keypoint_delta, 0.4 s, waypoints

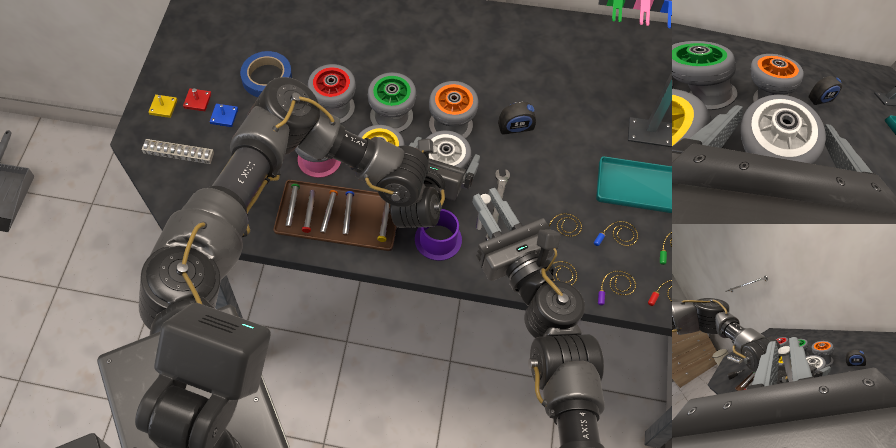R 184 1122 660, -38 0 92, 92 0 38, 17. L 152 1360 912, 35 42 84, 92 0 -38, 110. Camera 2235, -4 87 49, 100 5 0

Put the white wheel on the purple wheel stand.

R500500500516499506485499493 L501503501463499514537499484
